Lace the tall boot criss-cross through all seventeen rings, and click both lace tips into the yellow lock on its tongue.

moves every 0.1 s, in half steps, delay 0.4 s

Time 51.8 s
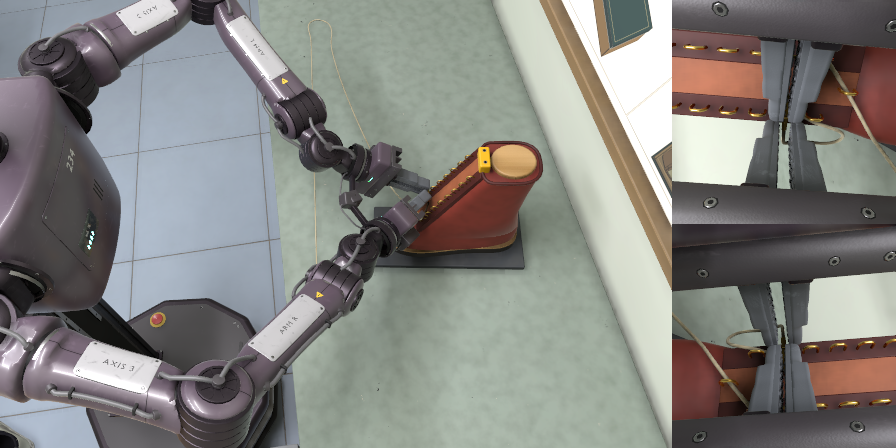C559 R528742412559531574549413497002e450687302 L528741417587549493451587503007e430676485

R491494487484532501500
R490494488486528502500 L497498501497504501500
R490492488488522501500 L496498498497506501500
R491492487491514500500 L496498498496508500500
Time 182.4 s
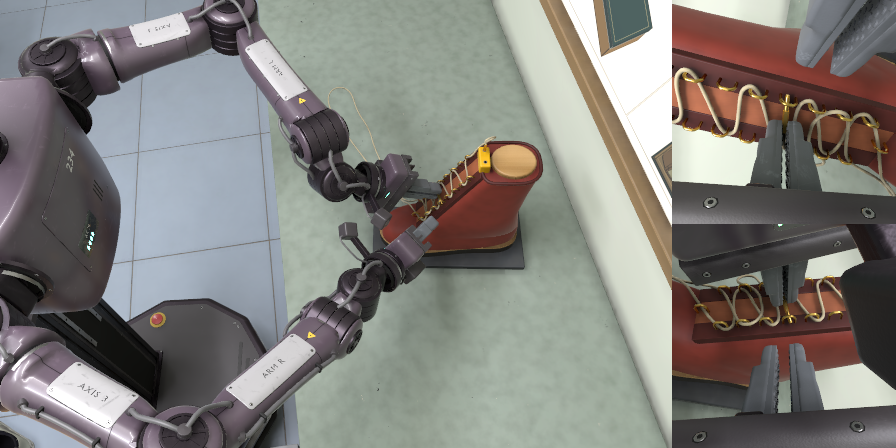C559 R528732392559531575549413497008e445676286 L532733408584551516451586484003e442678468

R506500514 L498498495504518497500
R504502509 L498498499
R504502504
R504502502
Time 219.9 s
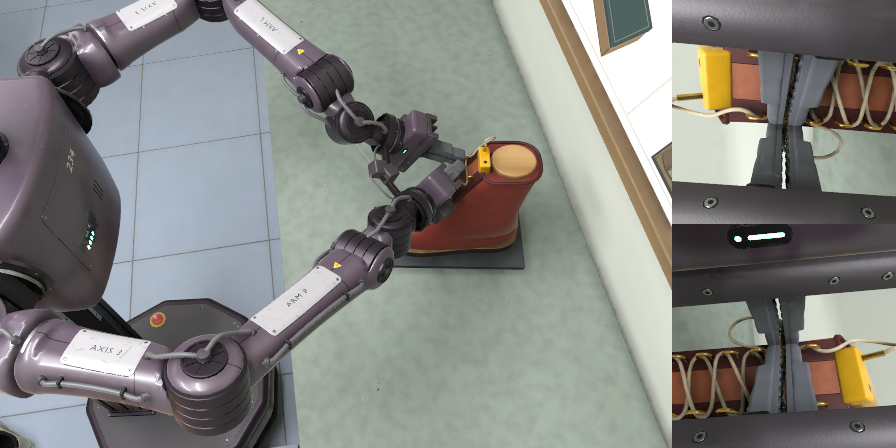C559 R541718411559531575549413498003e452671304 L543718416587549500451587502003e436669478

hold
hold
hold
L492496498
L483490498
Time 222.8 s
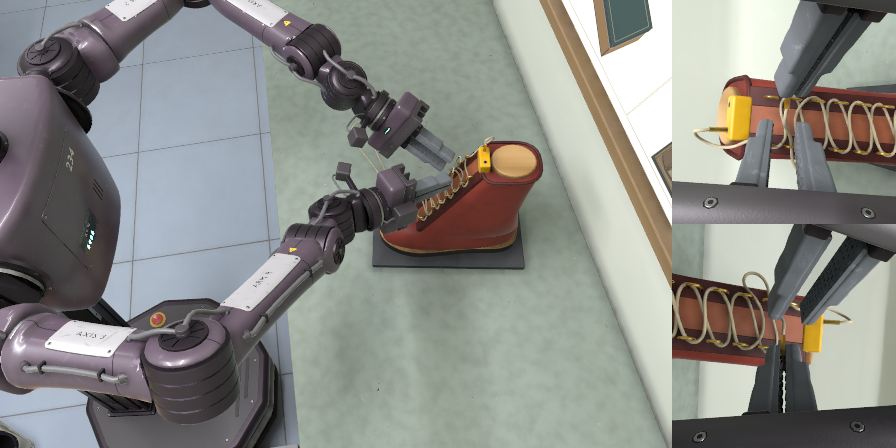C559 R534712400588517544510402518002e451658305 L535712408578545456451587503016e425671490

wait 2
L500500496500498500496
L502500492502496501500
L504502488502496501500
L505504489500494500500
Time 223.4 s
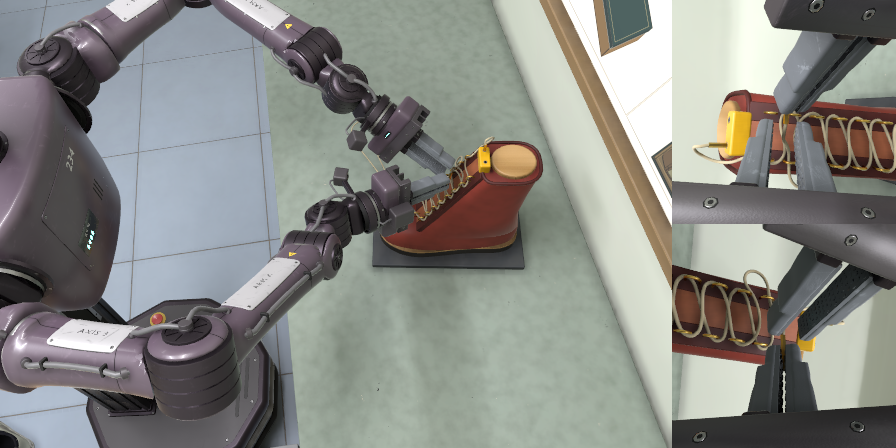C559 R534712400589513544504402521002e451658306 L535711406577544454451587502016e426670489

L504504493
L503502495
L502500496
hold
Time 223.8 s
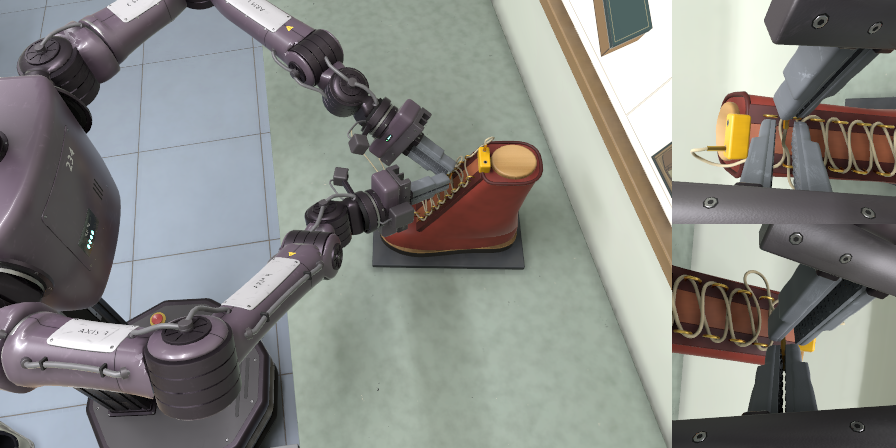C559 R534712400589513544504402521002e451658306 L536712405578545456451587502012e427670488

hold
L496498498500500500488
hold
hold
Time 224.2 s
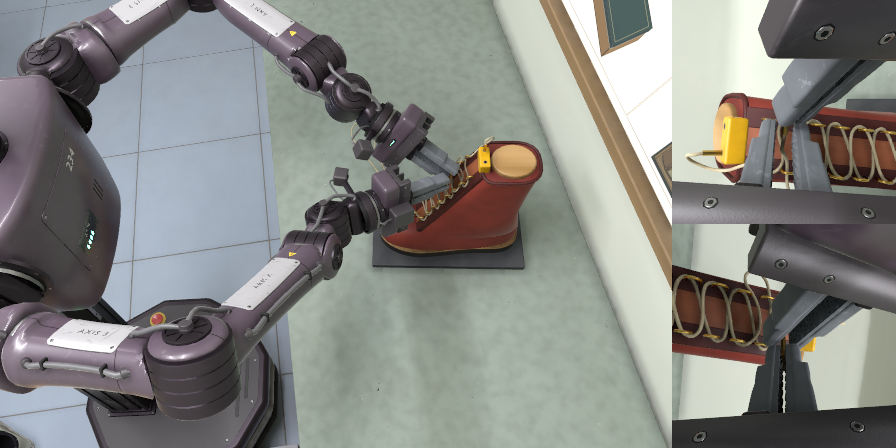C559 R534712400589513544504402521002e451658306 L537713404578545457451587501012e429670486

hold
hold
hold
R496498498500500500510
hold
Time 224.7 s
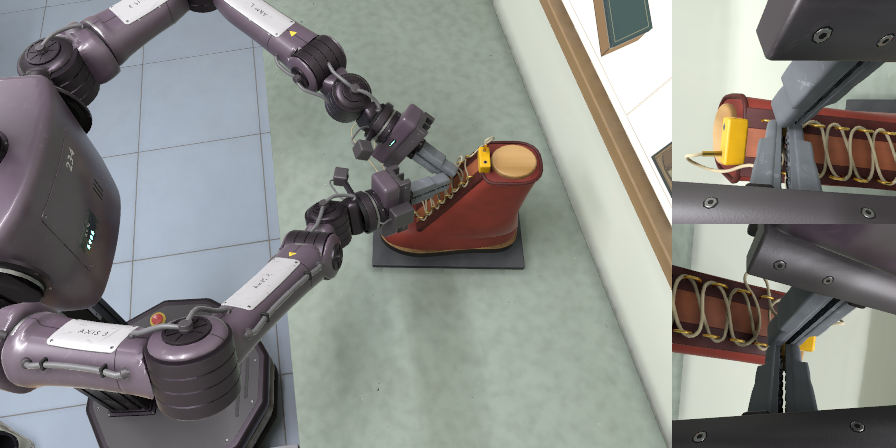C559 R534712400589513544504402521002e451658306 L537713403578545457451587500003e429670486

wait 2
R499498497
hold
R494496486502498501500 L497498501502496501500
R486492466504496504500e491510455 L496496504504490500500
R486492457508492511500e485516436 L496494504506480501500
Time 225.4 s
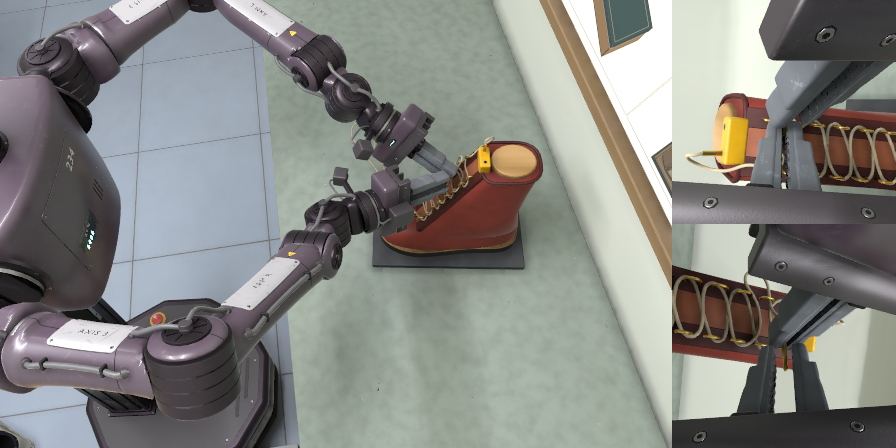C559 R534712400589513544504402521012e451658306 L537713404578545457451587500003e429670486

R496496464512488520500e484510447 L496494507507472504500
R504500475515486523500 L496494512510466503500
R508502484515484523500 L496496516510464503500
R509504487517484524500 L499498515509464504500
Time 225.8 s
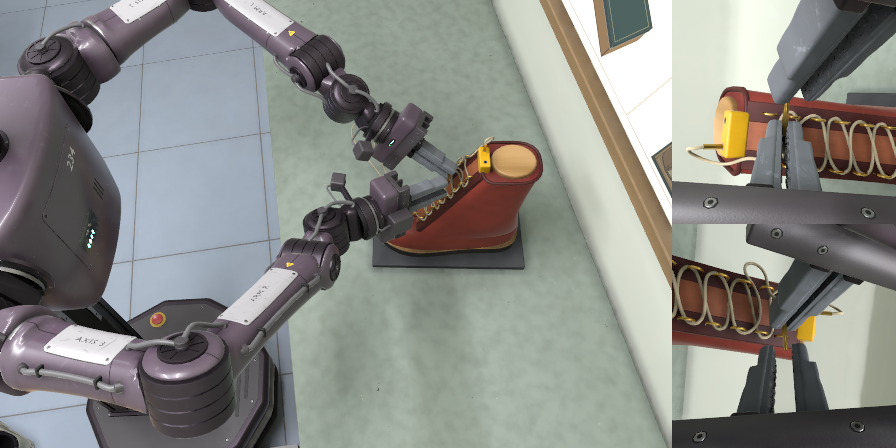C559 R533711396588515546507402519012e450659301 L537713405580546462450587499003e429670486

R511502488517486524500 L502496514509464504500
R510504485516484526500 L504498511512464504500
R510500485517484524500 L505500512512464504500
R509502487513486522500 L504500509510468503500e539502432
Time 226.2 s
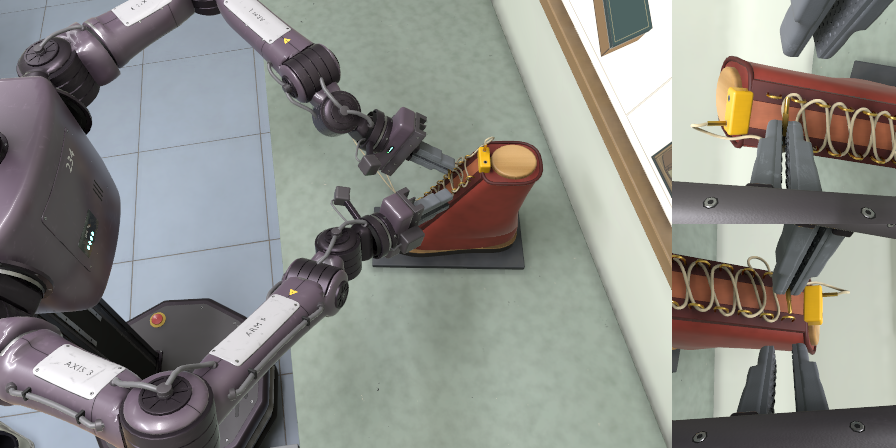C559 R534712391579523557522403509012e447660290 L537712408586550487449586492003e433668482

R507502490511488519500 L503500508507472504500e532502436
R504500496509492513500 L499498506504482502500
R502500496507496508500 L496500503502492501500
R498498499503496504500
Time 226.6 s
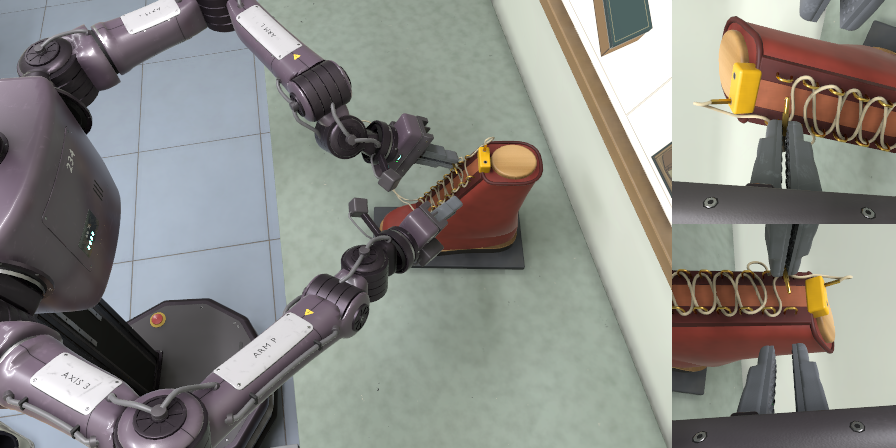C559 R537713388566529569540408500012e445662286 L538712410585552513450585485003e441668470

hold
R497498501500500500500 L497498501
hold
hold
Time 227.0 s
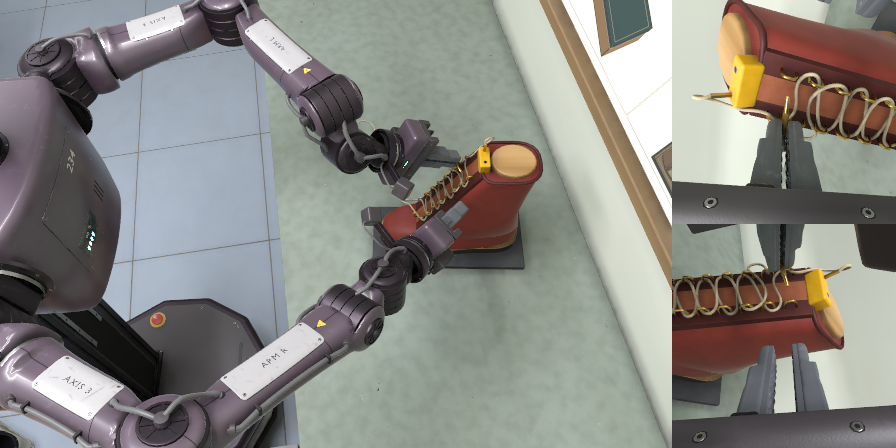C559 R538713386560531574548412497012e445664285 L539712411582552524451585482003e445668462

hold
hold
R496498503 L496498503
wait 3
R498498504500500500497 L508504497
L516508495
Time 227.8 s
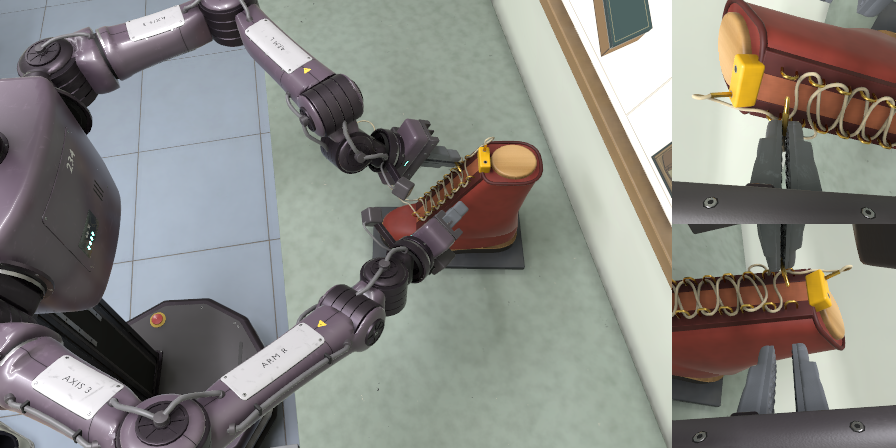C559 R538713386559531575549413497012e445664285 L539712411582552524451585482003e445668461

R499496506 L514508494
R501496512 L507504490
R501496516 L504500488496504498500
R500496518e508496520 L504500488495510497500
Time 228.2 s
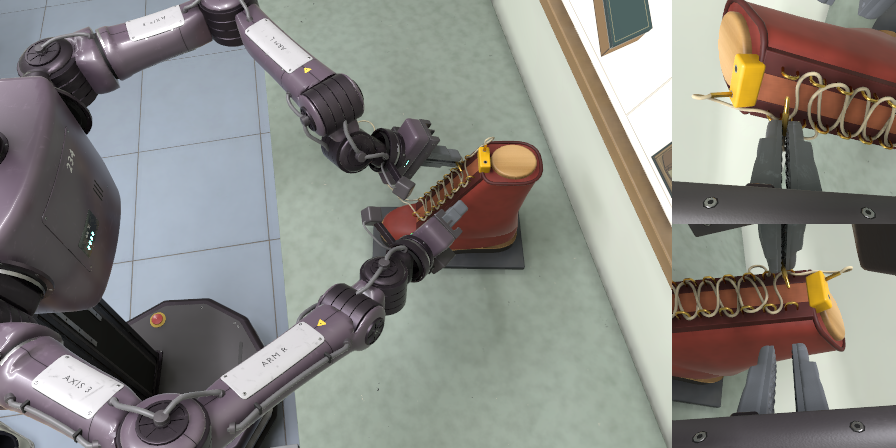C559 R538713387559531575549413497012e445664286 L540712411582552524451585482003e445668461

R500494522 L504498488497518496500
R503492526 L504496488500524496500
R504496527 L505496489503528495500
R504496527 L504496488504530496500
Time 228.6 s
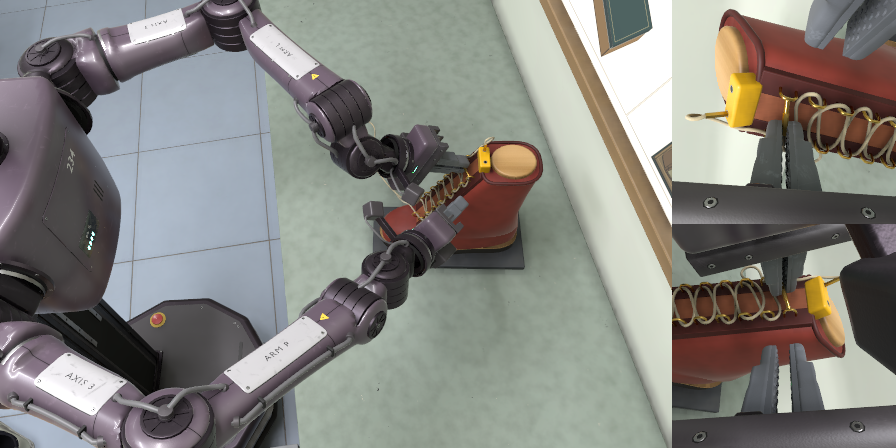C559 R539713389559531575549413497009e446664287 L543714409582552524451585482003e446669459

R506498523 L503496490505530498500
R508500520 L503498490505528498500e485488521
R509502513 L500498496504518497500
R507502508
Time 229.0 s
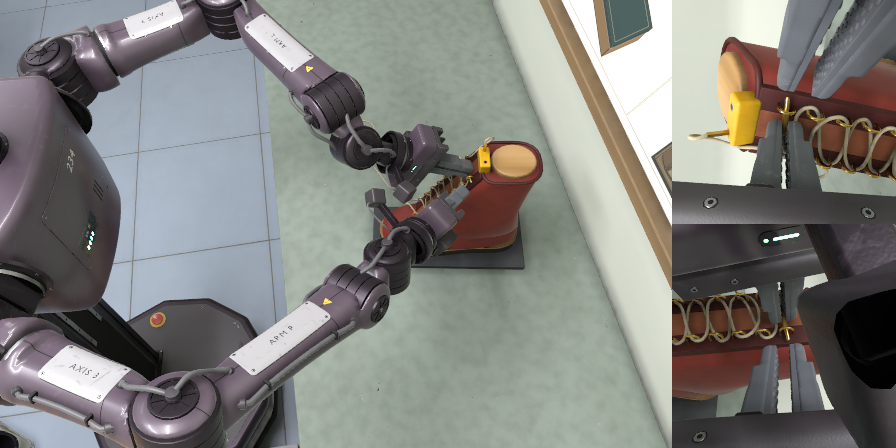C559 R540712394559531575549413497009e448663292 L544714407586550511451586488003e443667466

R504502504
R503500504
hold
hold
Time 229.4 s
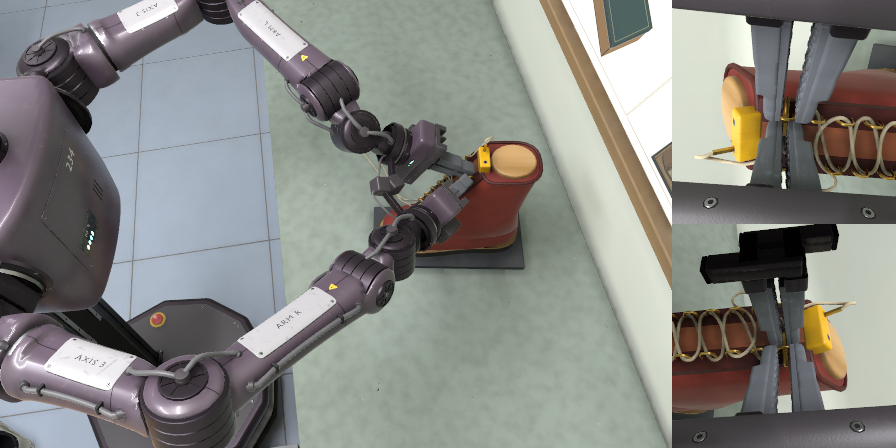C559 R542712399559531575549413498009e450665296 L545713405587548494452588503003e440665472

R498498499500500500491 L499500497
hold
hold
hold
